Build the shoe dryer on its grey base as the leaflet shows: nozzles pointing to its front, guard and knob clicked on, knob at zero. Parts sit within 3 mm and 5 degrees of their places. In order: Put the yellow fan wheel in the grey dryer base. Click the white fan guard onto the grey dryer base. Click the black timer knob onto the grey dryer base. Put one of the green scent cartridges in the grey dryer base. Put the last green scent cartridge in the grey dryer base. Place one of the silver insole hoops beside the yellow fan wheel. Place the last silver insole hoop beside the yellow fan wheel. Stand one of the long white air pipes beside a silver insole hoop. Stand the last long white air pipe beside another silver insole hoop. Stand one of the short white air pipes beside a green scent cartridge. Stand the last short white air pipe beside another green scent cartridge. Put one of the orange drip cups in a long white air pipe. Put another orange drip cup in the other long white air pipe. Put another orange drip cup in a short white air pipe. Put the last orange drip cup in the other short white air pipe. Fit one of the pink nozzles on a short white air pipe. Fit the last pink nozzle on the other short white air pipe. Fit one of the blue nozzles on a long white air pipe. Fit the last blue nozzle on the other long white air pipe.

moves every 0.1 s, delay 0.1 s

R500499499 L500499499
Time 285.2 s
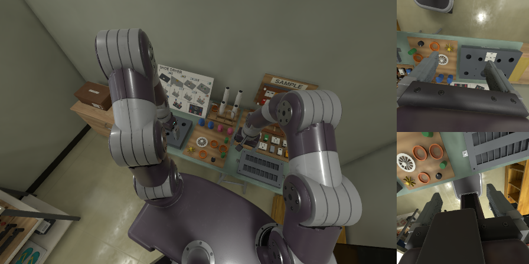C557 R556679339500600499589500455094e557562303 L466663353500600501411500545094e469543321

B501502500
L501499498 B504509501
B508518503
B513526505
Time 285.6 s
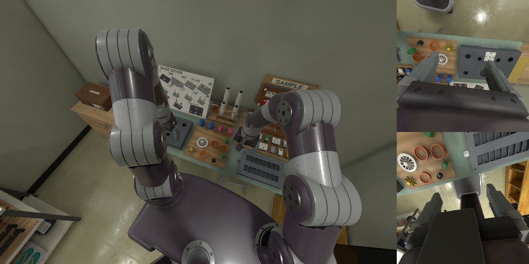C557 R556679340500600499589500455094e556562304 L465663354500600501411499545094e469543322

R497500502 B516534506
B519541506
B523548507
B525552509
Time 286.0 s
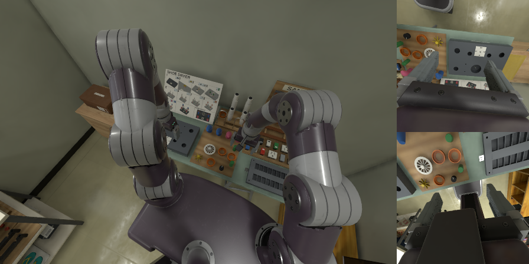C557 R556679340500600499589500455094e558562301 L466663353500600501411500545094e471543320

B526556509
B527560510
B528561510
B529561510
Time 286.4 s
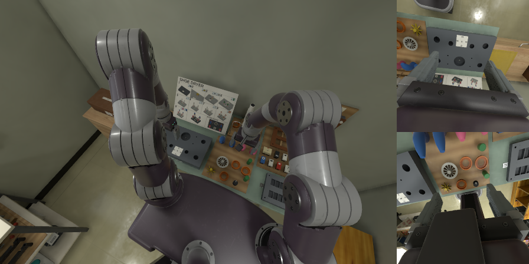C557 R556679339500600499589500455094e559562300 L466663353500600501411500545094e471543319

B529560510
B527559509
B526555509
B524550508
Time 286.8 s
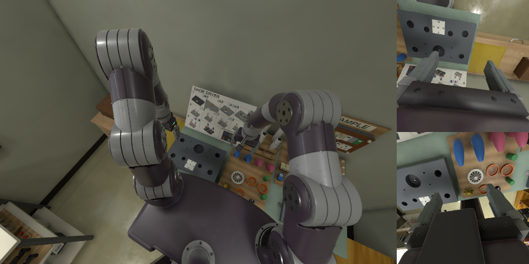C558 R556679339500600499589499455094e559562299 L466663353500600500411500545094e472543318

B521544507
B517538506
B514530505
B510521504
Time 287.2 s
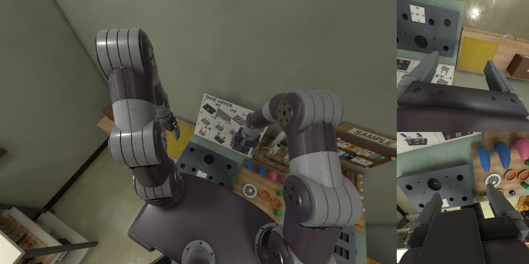C558 R557679338500600499589499455094e559562300 L466664352500600500411500545094e472543318

B506513502
hold
hold
hold
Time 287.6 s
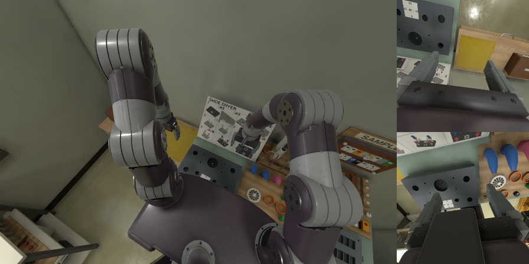C558 R557679338500600499589499455094e558562302 L466663352500600500411500545094e470543320

hold
hold
hold
hold
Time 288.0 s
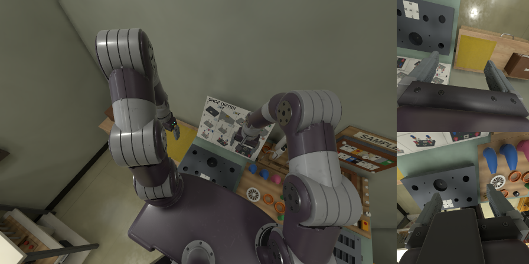C557 R556679339500600499589499455094e557562303 L466663353500600501411500545094e469543322

hold
R501498497 L501497497
R501495494500499500500 L498487496500503499500
R501493490500498500500 L493476495499507497500
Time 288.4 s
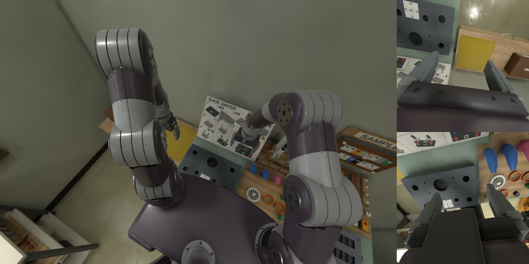C557 R556678339500600499589500455094e557562303 L466662353500600501411500546094e469543321

R501501482500496500500 L488472491498511495500
R502514474500495500460 L485474487498514494500
R504523469501494500460 L483481487499516493500
R504529465500493500460 L482488487499517492500
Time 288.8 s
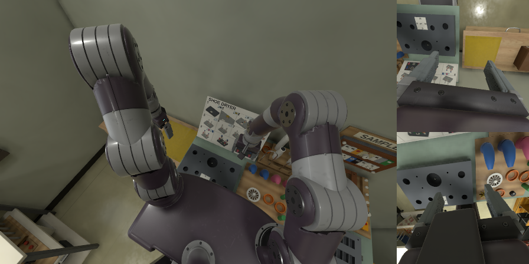C557 R557682331500600499592500461071e557560301 L460651349508600498421508561094e467538312

R504532463500492500483 L482493487500517492500
R504531463500493500500 L482497488502516492500
R504531461500493500500e503523511 L481500487503516492500
R503532461501493500500e504527513 L480503486504516492500
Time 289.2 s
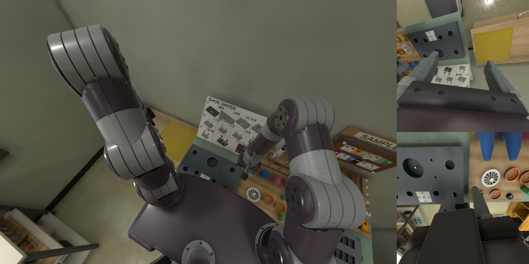C557 R559696314500600499596500472038e559568304 L451649344520598496441515579094e461537309

R503531462501493500500e504531514 L481506487505515492500
R504531461500493500500e505535511 L481508487506515492500e489504501
R504531462500494500500e506538508 L481509487508515492500e477508502
R504532462500494500500 L481509487509514492500e473509501
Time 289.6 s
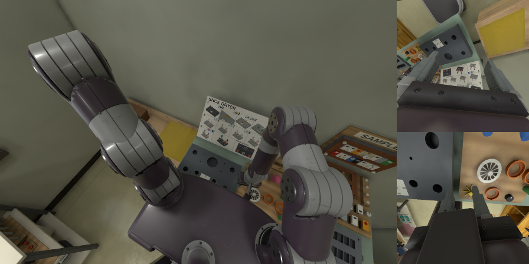C557 R560709298500600499598500482038e561581310 L443651339531595498463514592094e452539309

R504532464501495500500 L480508487510513493500
R503531468501496500500 L479507486510512494500
R503528477500497500500 L478504486508509496500
R502522487 L480502487505506498500
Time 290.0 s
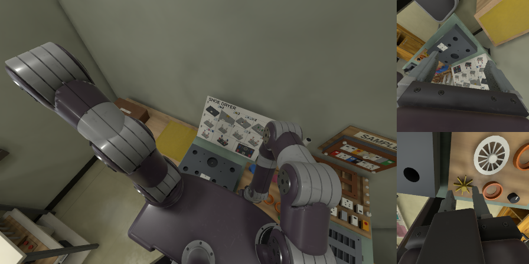C557 R561724284500600500599500490038e564600312 L433655333542590505482503598094e441544308

R501512495 L488501492
hold
R501500499 L501499499
hold
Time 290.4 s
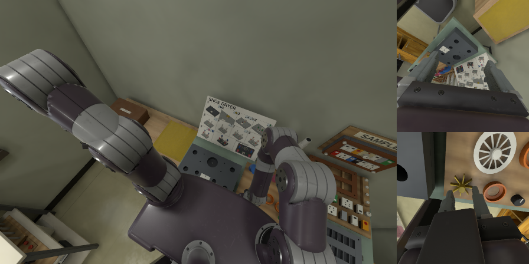C557 R562728282500600500600500490038e566608311 L429656331544590506486500599094e436546307

L501499499500500500500
hold
R500499499
hold
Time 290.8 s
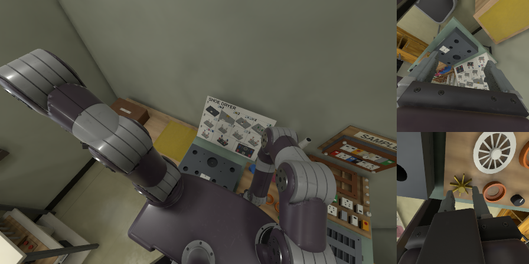C557 R562728282500600500599500490038e565608311 L429655331544590506486500599094e436546307

hold
R500507500
R499515501
R499516501
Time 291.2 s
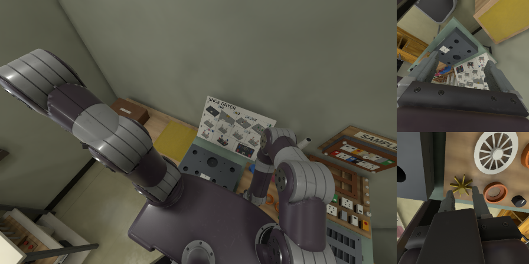C557 R561731282500600499600500490038e565609312 L429655331544590506486500599094e436546307

R500512499
R500506499
hold
R501500499
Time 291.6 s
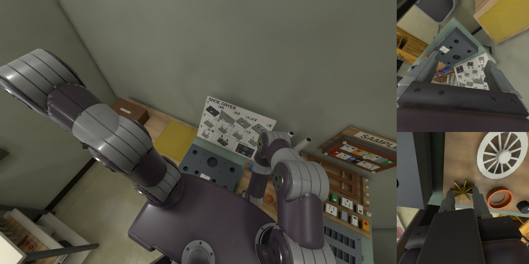C557 R561735282500600500600500490038e564614311 L429655331544590506486500599094e436546307

R501500499501500500462
hold
hold
hold
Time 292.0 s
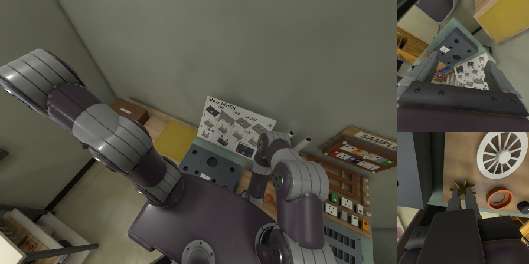C557 R561735282500600500600500490015e564615311 L429655331544590506486500599094e436546307

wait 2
R500487500500499500500
R498473502500497500500
R494465509500494500500
R490464516500490500500
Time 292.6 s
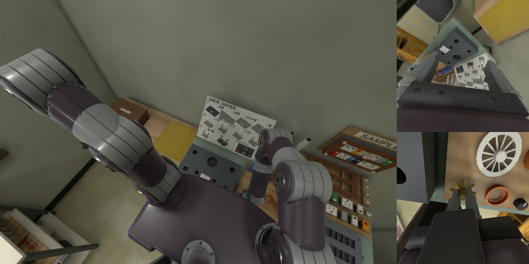C557 R561729283500600500600500492015e563609311 L429655331544590506486500599094e436546307

R484469524499486500500
R480477530499483500500
R477484535500482500500
R476490539500483500500
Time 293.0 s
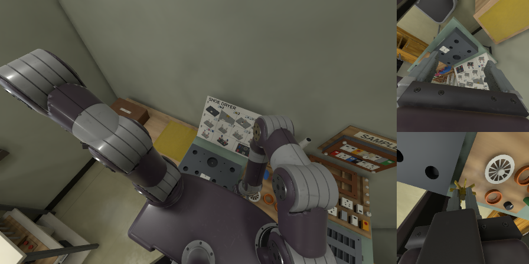C557 R554716293501600500599500512015e553591311 L429655331544590506486500599094e436546307

R474495542500483501500
R473498543500484501500
R473501543501485500500
R473502543501486500500
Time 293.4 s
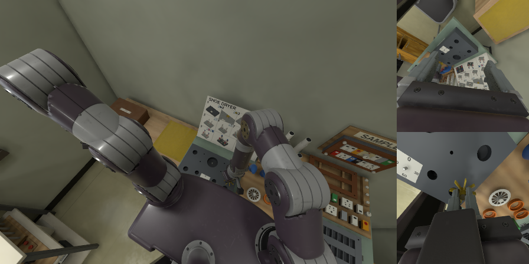C557 R543714311500600499593500537015e543586311 L429655331543590506486500599094e437546307

R473502543500486500500e486510500 Le498501500
R473502543501487500500
R476503537501490501500
R479506532501491501500
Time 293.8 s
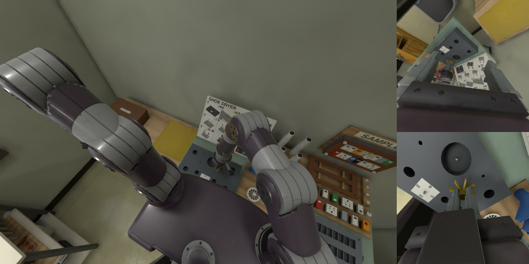C557 R531715330501600499583500556015e537590311 L429655331544590506486500599094e437545307

R486511521501494500500
R493514511501497500500
R498509504
hold
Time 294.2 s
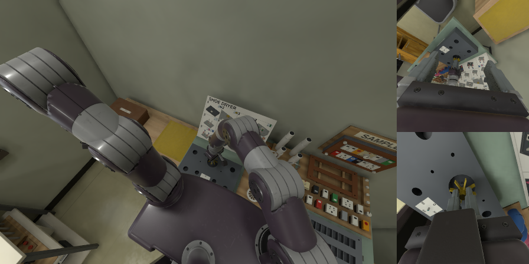C557 R524720340501600500577500563015e534598313 L429655331543590506486500599094e437545306

hold
R501499499
R501500499
R501501497
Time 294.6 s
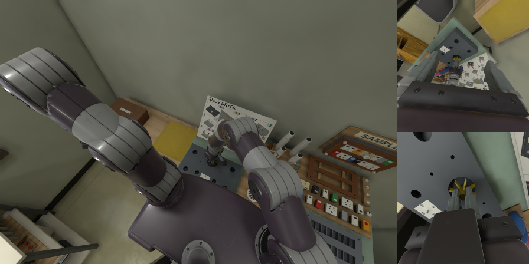C557 R524720341500600500577500563015e534599313 L429655331544590506486500599094e437545307

R501501495
R501502494
R501503496
R500504498
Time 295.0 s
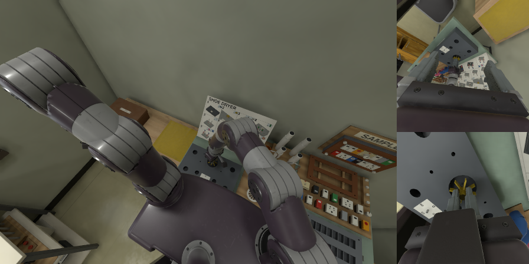C557 R524722339500600500577500563015e533600313 L429655331544590506486500599094e437545307

R500505500
R500505500
R501504499
R501504499
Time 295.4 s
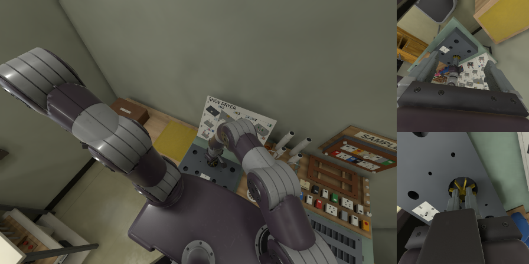C557 R524724339500600500577500563015e533602313 L429655331544590506486500599094e437545307

R501505499
R500505499
R500505499
R501505499
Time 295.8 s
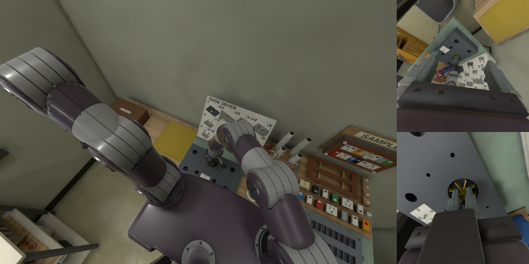C557 R524726339500600500577500563015e533604313 L429655331544590506486500599094e437545307

R501505499
R501504499
R501505499
R500505499
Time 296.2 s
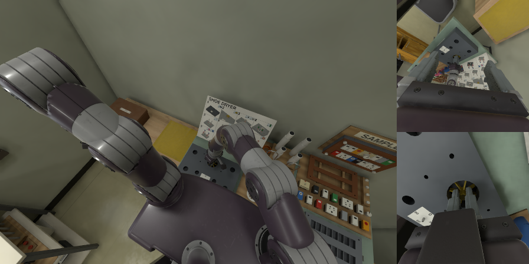C557 R524729339500600500577500563015e533607314 L429655331544590506486500599094e437545307

R500505499
R501504499
R501503499
R501499499
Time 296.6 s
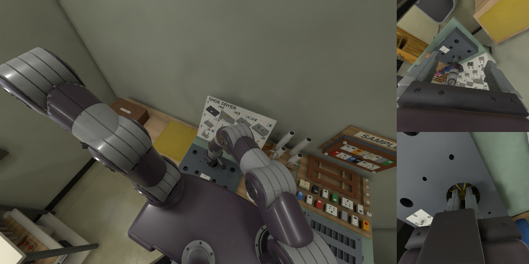C557 R524731340500600500577500564015e533609314 L429655331544590506486500599094e437545307

hold
hold
hold
hold
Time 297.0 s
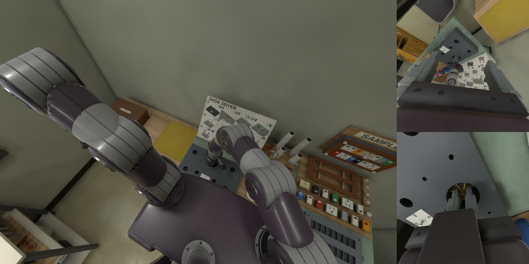C557 R524730339500600500577500563015e533609313 L429655331544590506486500599094e437545306

hold
R500499499500500500511
hold
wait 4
R503488497
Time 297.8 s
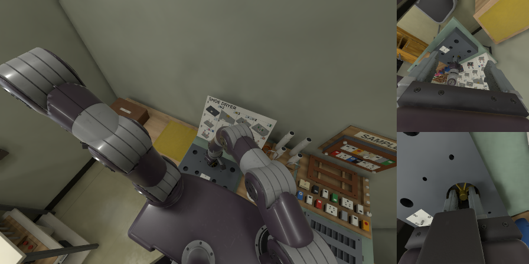C557 R524730339500600500577500563026e533609314 L429655331544590506486500599094e437545307

R506477495500502501500
R514475490500505501500
R523480482500509500515
R533489475500513500500
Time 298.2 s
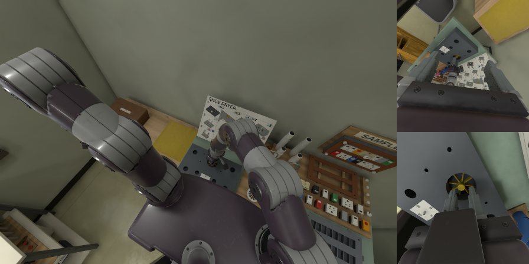C557 R527723337500600500580500561026e535600313 L429655331544590506486500599094e437545307

R539497470500516500500
R541501468499518500500
R541502468499519500500
R538502471500519500500
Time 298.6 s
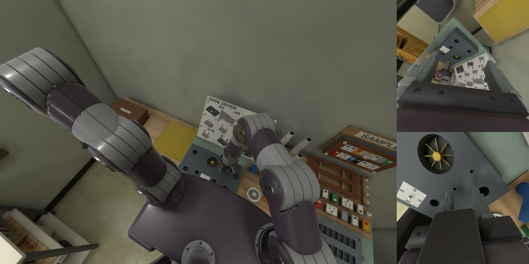C557 R543721325500600500591500541041e545594313 L429655331544590506486500599094e436545307

R536502472500518500500
R534503472500518500500
R532503474500519500500
R531502476499519500500
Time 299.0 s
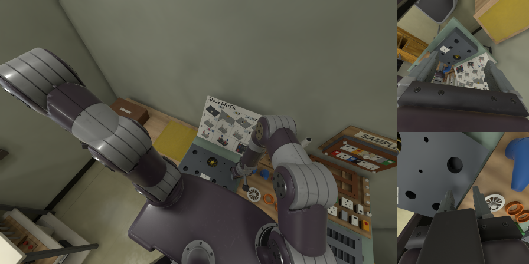C557 R558722313500600500599500514041e559594312 L429655331544590506486500599094e436545307

R530502478499518499500
R529502478500518499500
R527502480500518499500
R525504480500518499500
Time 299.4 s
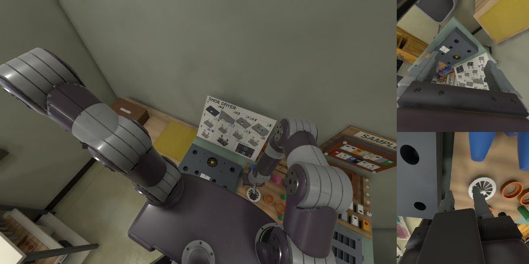C557 R571723303499600500599501486041e573596310 L429655331544590506486500599094e436545307

R522506483500516499500
R516511487500512500500
R510514492500507500500
R505510496
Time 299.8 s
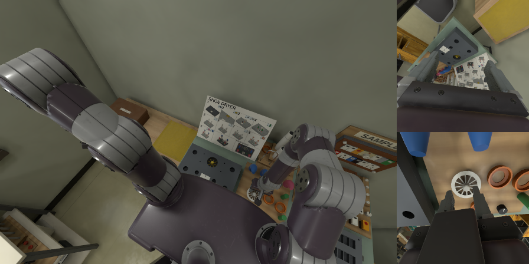C557 R580726296499600500593501463041e585599306 L429655331544590506486500599094e436546307

R502503499500501499500
hold
hold
R499507498
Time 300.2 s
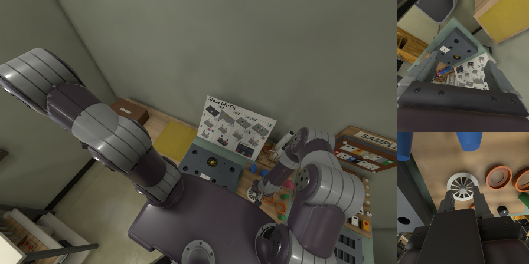C557 R581728295500600500592500460041e586602306 L429655331544590506486500599094e436546307

R499515497
R499516498
R500512499
R500506499
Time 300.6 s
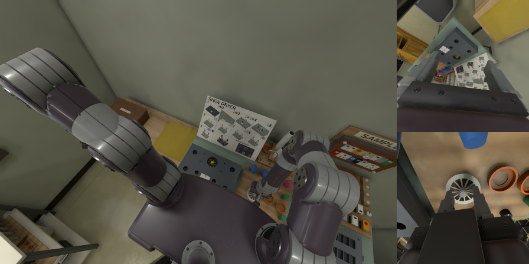C557 R580733295500600500592500460041e585607306 L429655331544590506486500599094e436545307

hold
hold
R501500499500500500460
R501500499
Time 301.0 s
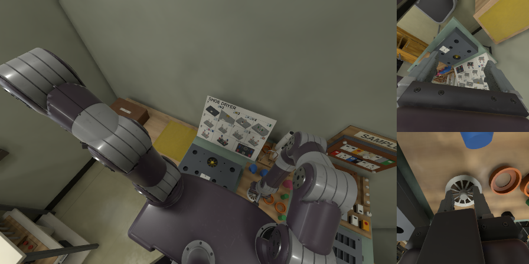C557 R580735295500600500592500460041e585609306 L429655331544590506486500599094e436545307

hold
hold
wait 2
R499487500
R497474502500498500500
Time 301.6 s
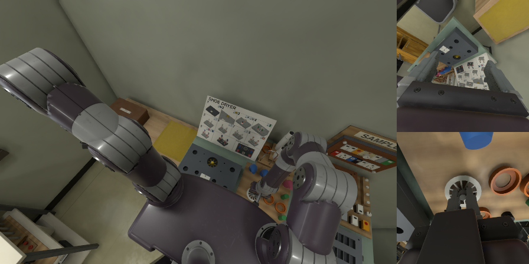C557 R580735295500600500592500460016e585609306 L429655331544590506486500599094e436546307

R490469507500495500500
R482470513500492501500
R472474521500489501500
R465481526500486501500
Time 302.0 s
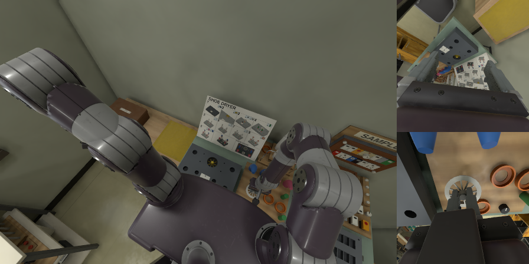C557 R576723298500600500594500467016e579597308 L429655331543590506486500599094e436546307

R461488529500485501500
R460493531500486501500
R460496531500488501500
R460498531500490501500
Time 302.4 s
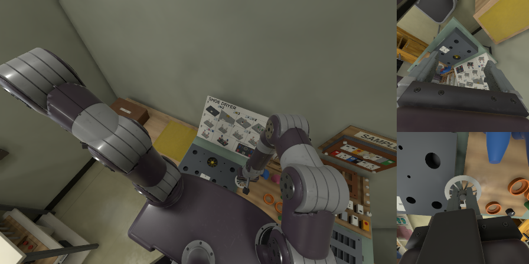C557 R560717311501600500599499487016e560590311 L429655331543590506486500599094e436545307

R461498531501491500500
R460498531501492500500
R459498531500493500500
R460498529500494501500
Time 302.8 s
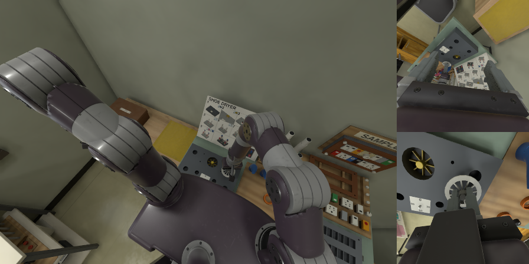C557 R542717325501600500600499501016e545591312 L429655331543590506486500599094e436545307

R464500527501496501500
R470503522501497501500
R480509515
R490513508
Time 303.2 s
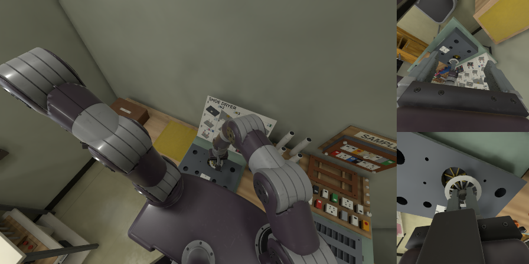C557 R527717337501600500600499508016e535595312 L429655331543590506486500599094e437545307

R496509503
hold
hold
hold
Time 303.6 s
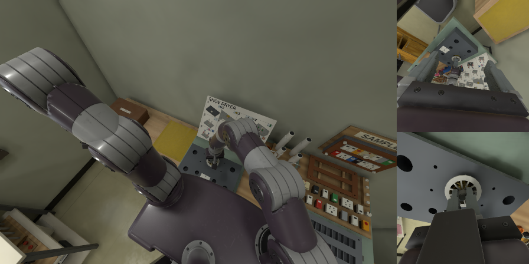C557 R524721339500600500600500508016e534600312 L429655331544590506486500599094e437545306

R500500499500499500500
R500502499
R500503499
R501504500
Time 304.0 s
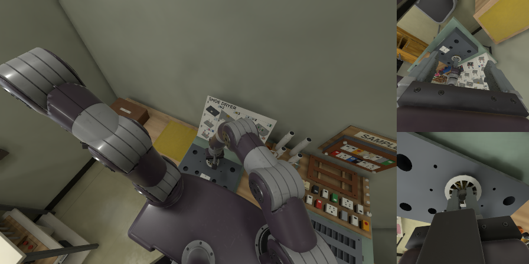C557 R524722339500600500600500509016e534600312 L429655331544590506486500599094e437545307

R501504500
R501505499
R500505498
R500505499
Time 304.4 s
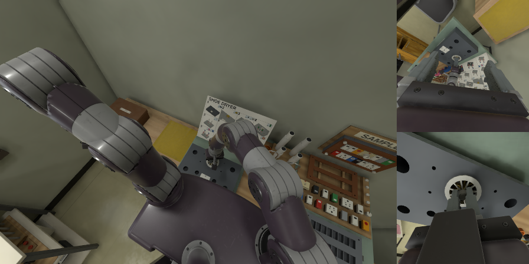C557 R524724339500600500600500509016e534602313 L429655331544590506486500599094e437545307

R500504500
R501504499
R501499499
hold
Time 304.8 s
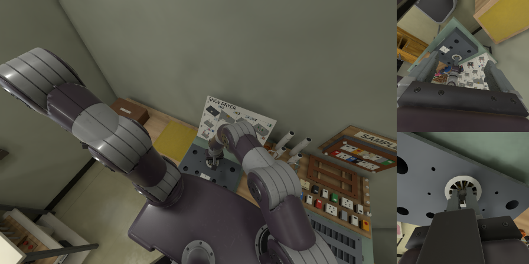C557 R524725340500600500600500509016e534604313 L429655331544590506486500599094e437545307

hold
hold
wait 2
R500502499
R500505499
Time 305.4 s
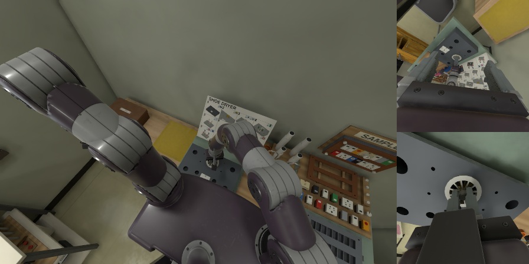C557 R524725339500600500600500509016e534604313 L429655331544590506486500599094e437545307

R501508499
R501510499
R501510499
hold
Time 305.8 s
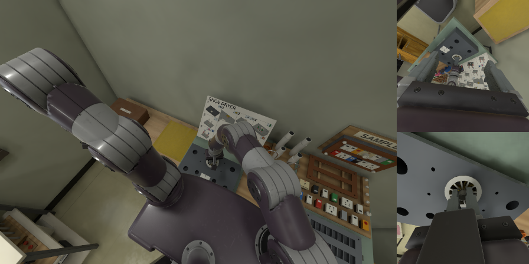C557 R524726340500600500600500509016e534605314 L429655331544590506486500599094e436546308

R501506499
R501502499
R501499499
R501497499
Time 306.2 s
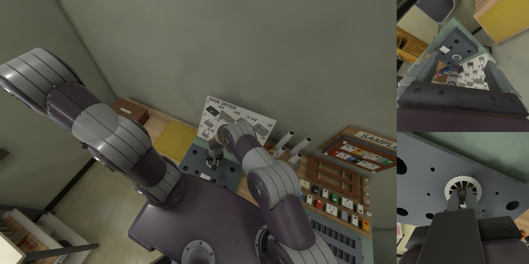C557 R524726340500600500600500509017e534604313 L429655331544590506486500599094e436545307

R501496499
hold
hold
R501499499
hold
